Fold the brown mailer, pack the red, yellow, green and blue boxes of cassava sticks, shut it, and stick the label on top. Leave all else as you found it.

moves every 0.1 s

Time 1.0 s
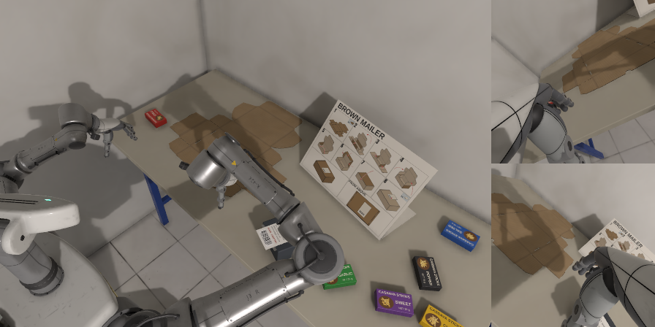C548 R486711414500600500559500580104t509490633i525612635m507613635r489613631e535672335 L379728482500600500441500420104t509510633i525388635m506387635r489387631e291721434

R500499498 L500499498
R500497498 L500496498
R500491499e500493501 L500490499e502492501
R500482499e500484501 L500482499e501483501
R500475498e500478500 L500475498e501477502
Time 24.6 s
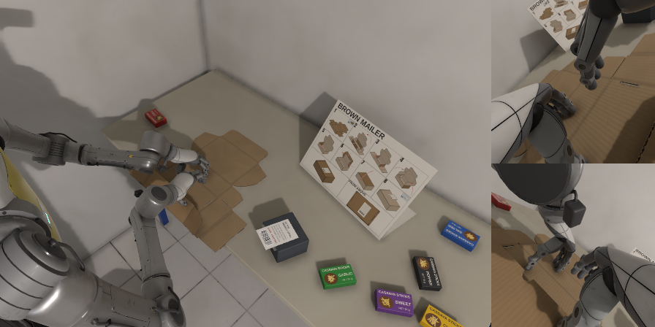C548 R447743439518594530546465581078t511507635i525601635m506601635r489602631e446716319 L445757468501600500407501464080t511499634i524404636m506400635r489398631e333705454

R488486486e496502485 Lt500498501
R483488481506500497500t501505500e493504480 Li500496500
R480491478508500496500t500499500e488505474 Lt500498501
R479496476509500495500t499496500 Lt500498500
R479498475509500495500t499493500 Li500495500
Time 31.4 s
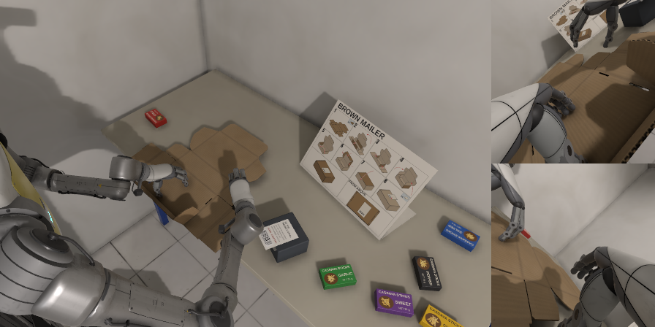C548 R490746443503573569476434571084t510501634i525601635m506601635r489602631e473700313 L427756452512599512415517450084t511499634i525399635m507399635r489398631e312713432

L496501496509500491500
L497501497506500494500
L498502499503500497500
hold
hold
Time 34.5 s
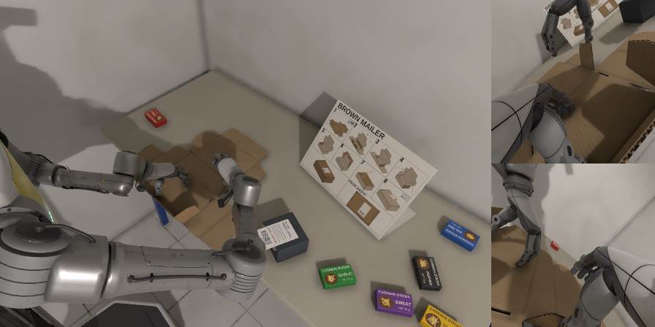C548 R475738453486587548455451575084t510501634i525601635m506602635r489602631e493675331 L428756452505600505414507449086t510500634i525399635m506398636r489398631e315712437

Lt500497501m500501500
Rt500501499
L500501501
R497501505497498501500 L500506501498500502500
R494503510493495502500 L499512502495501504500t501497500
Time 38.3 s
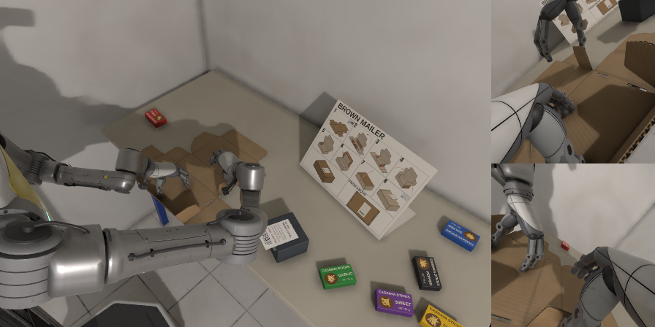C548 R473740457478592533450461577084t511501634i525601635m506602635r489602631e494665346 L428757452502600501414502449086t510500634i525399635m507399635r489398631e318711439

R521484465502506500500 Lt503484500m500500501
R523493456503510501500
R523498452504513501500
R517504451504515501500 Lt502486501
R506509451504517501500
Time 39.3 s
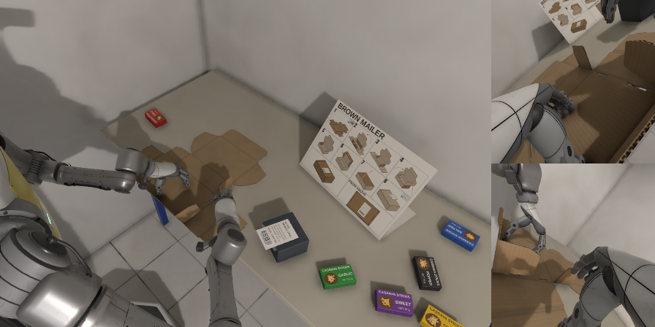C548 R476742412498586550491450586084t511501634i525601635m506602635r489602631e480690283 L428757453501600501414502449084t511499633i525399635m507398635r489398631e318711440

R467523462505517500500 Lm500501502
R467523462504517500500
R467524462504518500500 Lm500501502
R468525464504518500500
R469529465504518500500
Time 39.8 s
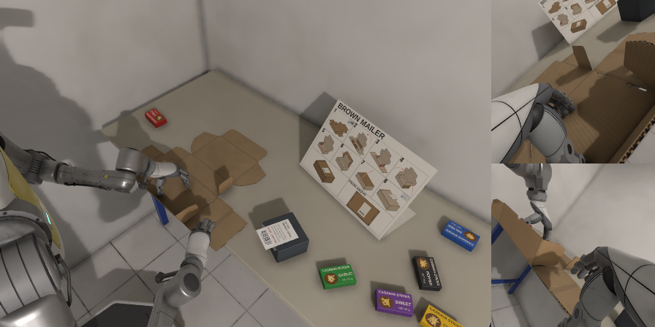C548 R460753392513582555517443580084t511501634i525601635m506602635r489602631e428711263 L428757452501600501414501449084t511498634i525399635m506398635r489398631e318711440

R475536472504516500500
R484546483503513500500 Lt502488500
R494552495501510500500
R502553504 Lm500503501
R511545513 Lt502489500
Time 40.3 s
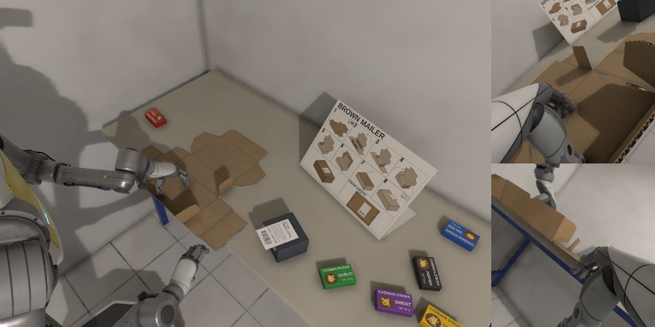C548 R453773384525579556532439573084t511501634i525601635m506602635r489602631e387715279 L428757452501600501414502449083t511497634i525399635m507397636r489398631e318711440

R522529523 Lm500503501
R525506521 Lt502489501m500504501
R520481507 Lt502489501
R514463493
R509455491500498500500
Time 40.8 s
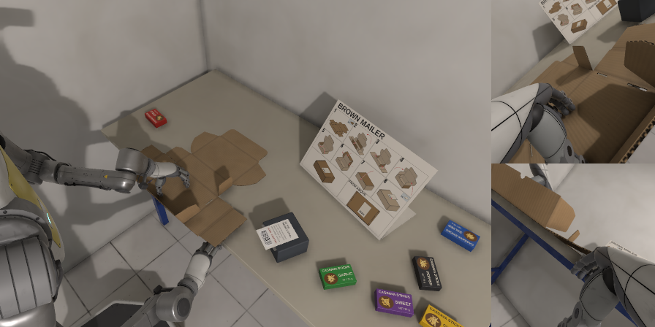C548 R463775390525580555532440573084t511501634i525601635m506601635r489602631e397718281 L428757453501600501414502449084t510499634i525399635m507399635r489398631e318711440

R506454496501493500500
R506453500501487500500
R504454504500484500500
R501456510500483500500
R496458516499483501500
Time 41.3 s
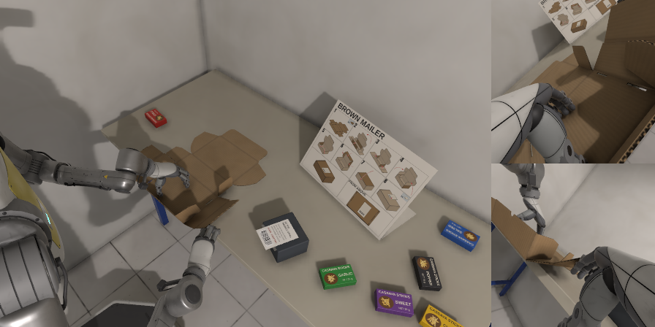C548 R465751390513580559516440578083t511501634i525601635m506601635r489602631e429709262 L428757453501600501414501449084t511499634i525399635m507399635r489398631e318711440

R491461521495483501500 Lt502489501
R489465526491485501500e606454519
R490471531488489501500e601451538
R491476533487493501500i500501500e583455551
R490482533487496501500
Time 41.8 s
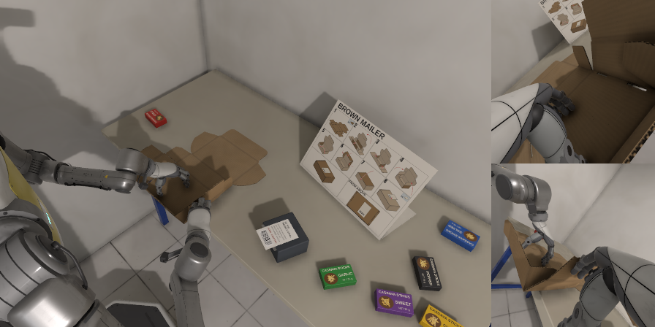C548 R459735403500588547499453588083t511501634i525600635m506601635r489602631e477689274 L428757453501600501414501449085t510500634i525399635m506399635r489398631e318711440

Lm500503502
R501502493503500500500i500502500
R508513472510501500500
R510521466513504500500
R509525471513507499500 Lt502487502m500502502
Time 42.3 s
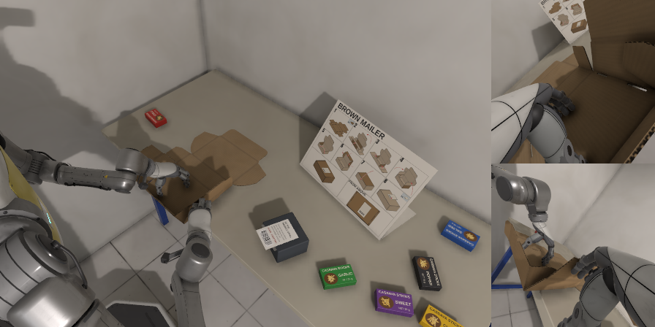C548 R461737399500586551501449586084t511501634i525602636m506602635r489602631e470692268 L428757453501600501414502449084t510499634i525399635m506399635r489398631e318711440

R509530477511510499500 Lt502488501
R509534482507513499500
R507538484504516499500 Lt502488501
R505533488501514499500i500499500
R502520493
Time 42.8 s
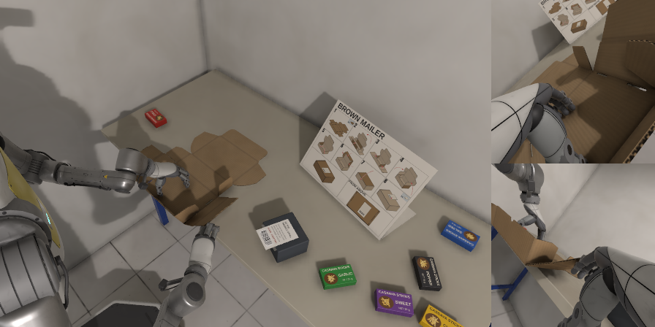C548 R465751390511579560516439578084t511501634i525602636m506602635r489602631e427710262 L428757453501600501414502449084t510499634i525399635m506399635r489398631e318711440

R501507498499503499500
hold
Lt502489501
R495498496 L499507504m500503501
R484492485 L503494511
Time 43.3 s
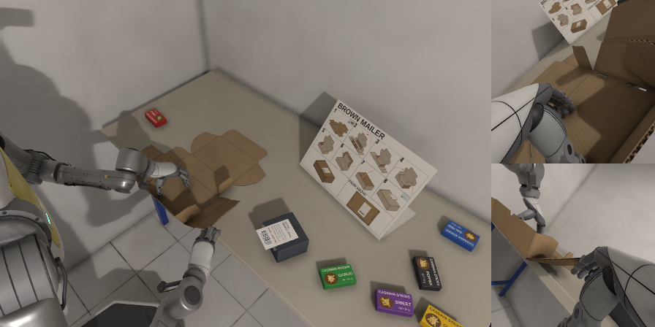C548 R465754388515580559519439577084t511501634i525601636m506602635r489602631e423711262 L428757453501600501414501449082t511497634i525399635m507399636r489398631e318711440

R474482481 L504483518499502499500
R468470488499501501500 L503475521501507496500t500502500m499499500
R468461501496502502500 L498477521502511494500t499509499m500498499
R471456516491504503500 L494482521502514492500t498510499
R477458528487505505500 L491488522502516491500t499507499
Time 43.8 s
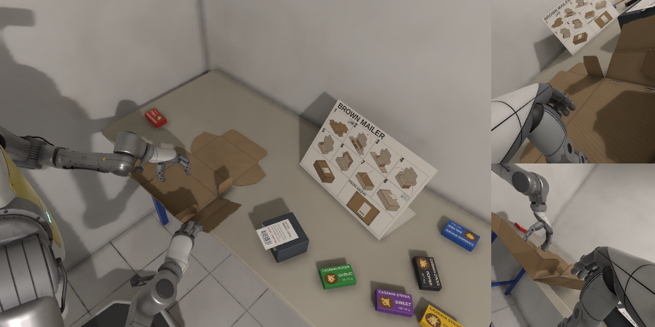C548 R451741385514582555522443579084t511501634i525601636m506602635r489602631e429705254 L429748462506600502409507459078t511494635i525399635m506400636r489398631e314703451

R481464536486506506500 L489492523502516490500m500499500
R483473542485506506500 L488494523502516490500
R486484549485505506500e526523586 L486493522502517490500
R489491554485505505500e518519594 L486493522503517490500
R492496556485506505500e508512595 L486494522502517490500
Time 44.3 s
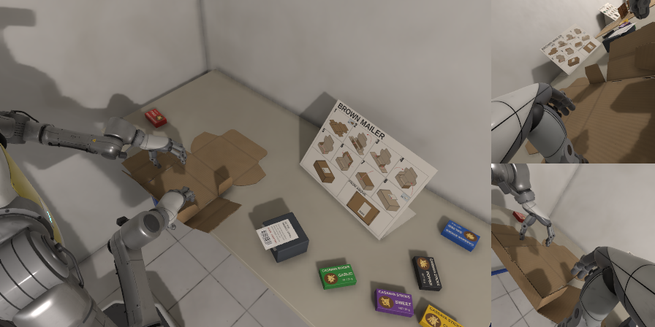C548 R443727406509595531536468588084t511501634i525601636m506602635r489602631e448714291 L424744474523597502403523489084t511499634i525399635m506399636r489398631e301686465

R494497556485506505500e500504592 L487494522502517490500
R494498555485506506500e505493588 L488494522502516490500
R493499554487506505500e511483582 L488494522502516491500
R493501554489505504500e504481573 L488494523502516491500
R493511548493503503500e493486555 L487493526503516491500
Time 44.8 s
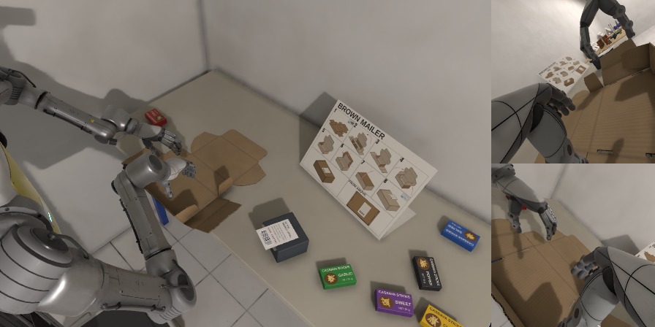C548 R439727438501600503548497588084t511501634i525601636m506602635r489602631e450710335 L419741487541591496411541521084t511499634i525399635m506399636r489398631e305657484

R491527536e487494531 L486493526503516491500
R489541521e486501511 L486494523502517491500
R490548509e487506499 L488497522502517492500
R492546501e488507494 L492503522502517492500
R495540497e491507492 L498511521502517492500
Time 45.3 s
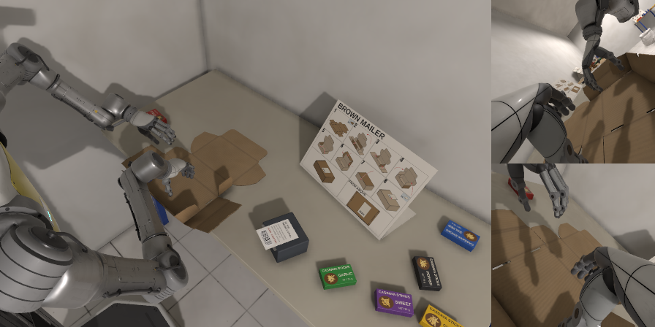C548 R434747449500600499548500587084t511501634i525601636m506602635r489602631e444710343 L413739500554583487429553547084t511499634i525399635m506399636r489398631e319647491

R497531496501500500500 L503517517503517492500
R498523495 L506520512503516492500
R498514495503500498500 L507519508502515493500
R498505495506500495500 L506517505502513494500
R497500495509500492500 L506512502502509495500
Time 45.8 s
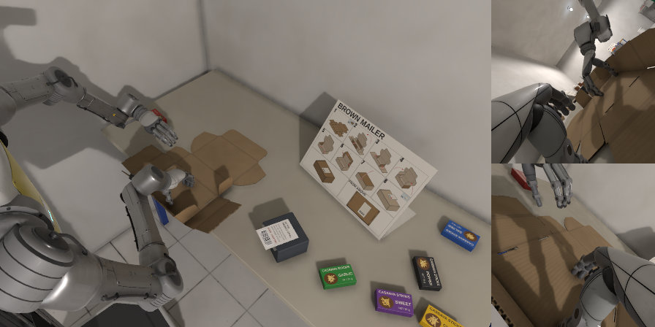C548 R432757449503600503548496587084t511501634i525601636m506601635r489602631e441712339 L416748507560576474453560565084t511499634i525399635m506399636r489398631e340667486

R497500495510500490500
R497501495510500490500 L502501497501501500500
R497501495511500490500t500499500 L500499497
R497501496509500492500
Rm500499500
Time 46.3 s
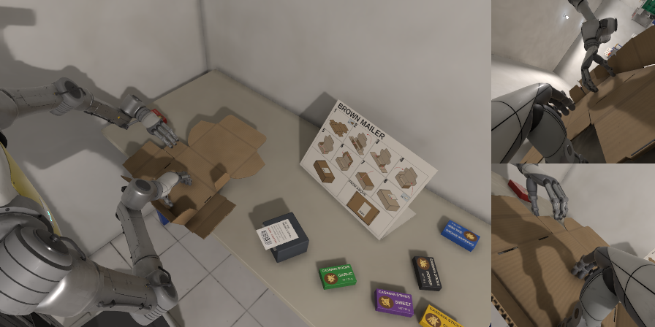C548 R431756448520596519546474585084t511501634i525601636m506602635r489602631e438715332 L416749507561575473457560567084t511499634i525399635m506399636r489398631e344672483

R500502498
hold
R500502498501500499500
hold
hold
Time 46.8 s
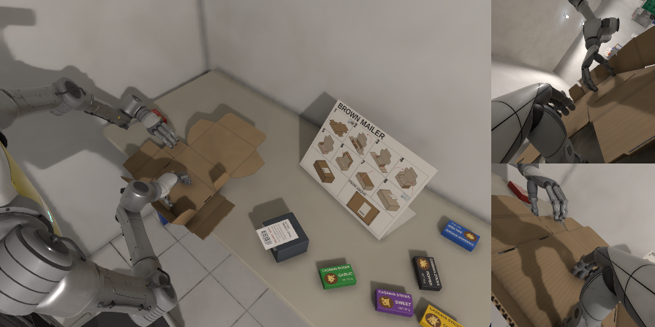C548 R431756448521596520546472584084t511501634i525601636m506602635r489602631e438715332 L417750507561575473457560567084t511499634i525399635m506399636r489398631e344672483

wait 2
L499497497
L499497496
Rt500498500m501499501
hold
Rt500498499
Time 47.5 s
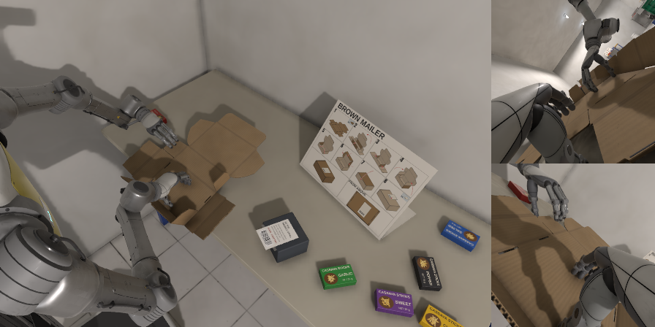C548 R431756447521596521545472585083t511501634i525601636m507601636r489602631e438715332 L416749507561575473457560567084t511499634i525399635m506399636r489398631e343671484

Rm500499500 Li500502501
L503499496t501497500i500506501m500503500r500504500
L507500492t501496500i500506500m500505500r500505500
L512501488t501496500r500505500
L514502486t501495500i500503500m500505500r500505500
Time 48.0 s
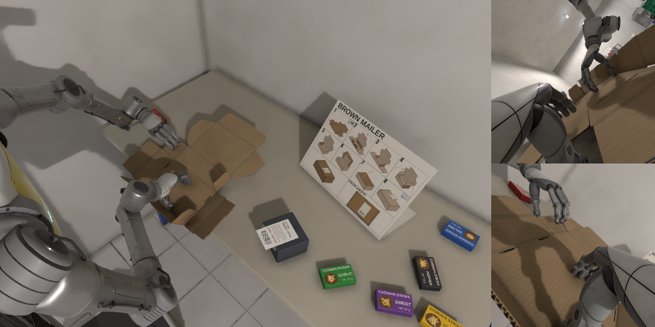C548 R431756448521596520545472585084t511501633i525601636m507601636r489602631e438715332 L418750505561575473457560567076t511496634i525404636m506402636r489402631e344671484

L509493487t501495500i500505500m500505500r500505500
L500477489i500506500m500505500r500505500
Rt500499501 L496469491502499503500t501496500m500505500r500505500
L499473490506498506500t501495500i500505500m500505500r500505500
R502502499498500503500m500499500 L505483490506497510500t500501500i500505500m500505500r500505500
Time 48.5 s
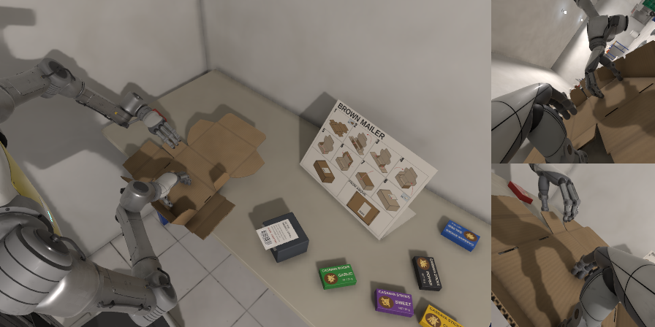C548 R431756448521596521545472584084t510500634i525601636m507601636r489602631e438715332 L421742499558578477453555569063t512490634i525411635m506411636r489410631e335657491

R504503500494500507500m500499499e506495509 L510491492504497514500t500501500i500505500m500505500r500505500
R504503501492500509500e507494513 L514498493502497517500i500505500m500506500r500505500
R504503501491500509500t500504500i500498500m500498500 L517501494502497518500i500505500m500506499r500505500
R504506501490500510500t500510501i500495501m500497501 L518503493502498518500i500505500m500506499r500505500
R503511501490500510500t500515501i500492501m500496501 L518505492503498518500t500499500i500505500m500505500r500505500
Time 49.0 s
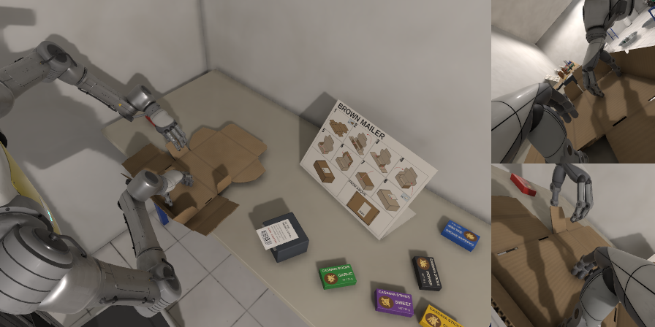C548 R432757448507600507548491587084t510500634i525599636m507600635r489602631e440713337 L427742496534593484436535568056t512492634i525420635m506419635r489418631e341645494

R503512500493500507500t500513501i500494501m500497501 L518507491504499518500i500505500m500504500r500505500
Rt500512501i500496500 L519507491504499517500i500505500m500504500r500505500
R501511497t500512501 L515504494504500513500i500505500m500505500r500505500
Rt500510500m500498500 L507502498i500505500m500505500r500505500
Rt500509500i500498500m500499500 L501500501501500502500i500505500m500505500r500505500
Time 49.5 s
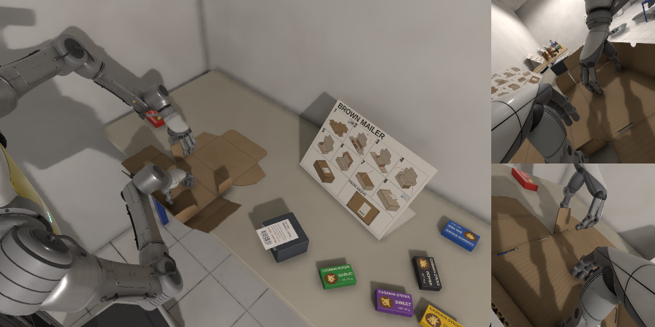C548 R432757449500600501548499588082t510501634i525598636m506599635r489602631e441712340 L434745493510599490429515569050t512492634i525426635m506426635r489425631e356640493

R500511497t500507500i500499500 L499500502501500501500i500505500m500505500r500505500
Rt500506501i501500500m500500501 L500500502i500505500m500505500r500505500
Rt500505501i500501500 L501501501501500501500i500505500m500505500r500505500
Rt500504501m500501501 L500501501i500505500m500505500r500505500
L500501502501500501500i500505500m500505500r500505500
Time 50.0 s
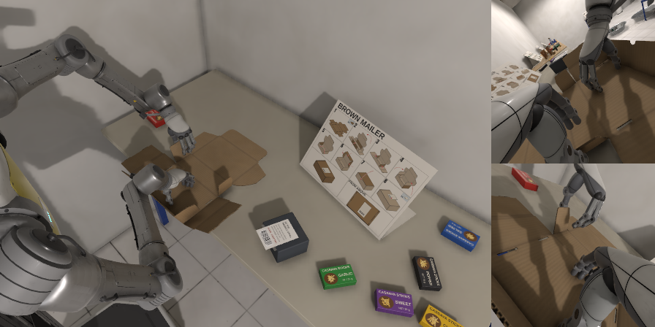C548 R432757449500600501548499588082t510500634i525598636m506599635r489602631e441712340 L434746495509599491429512569042t512492634i525434635m506433635r489433631e357640493

Rt500503500i500502500 L499501502i500505500m500505500r500505500
L500500501501500501500i500505500m500505500r500505500
Rt500502500 L500500501i500506500m500505500r500505500
L500500502501500501500i500506500m500505500r500505500
L499501502m500505500r500505500
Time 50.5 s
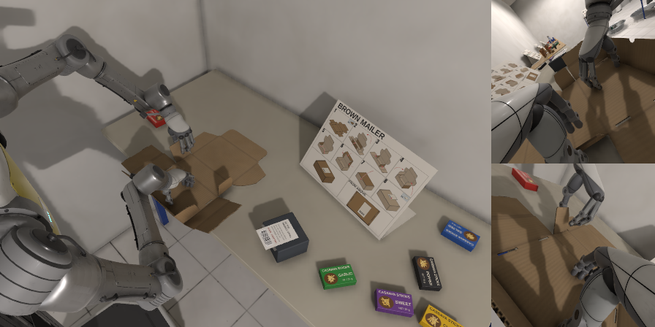C548 R432757449501600501548499588082t510500633i524598636m506599635r489602631e441712340 L433746496507599492429511569034t512492634i525442636m506441635r489441631e358640493

L500501502501500501500t502480499i498506497m500502498r500505500
L500501501t503464494i497513493m500505496
L500501501501500501500t505450486i495519488m499508494
L500501501t504460485i496516490m499509495
L500500501501500501500t503467485i495518491m499512496r500502500
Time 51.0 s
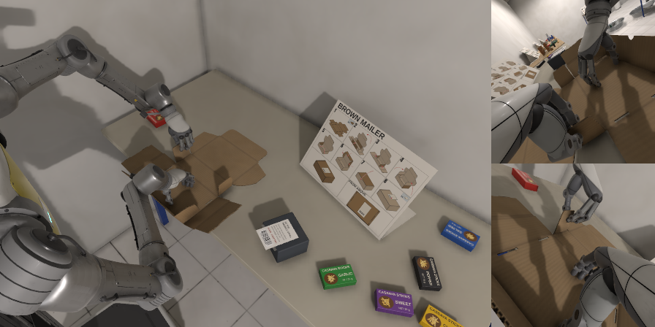C548 R432757449501600501548499588082t510500633i524598636m506599635r489602631e441712340 L433747497506600494428508569000t516465631i524452632m505450630r489446631e359640493

L500501501t503468485i493523488m500511497
Lt503467485i493524487m500512496r500502500
Lt504464483m499510496
Lt504462482i493521487
Lt504461481
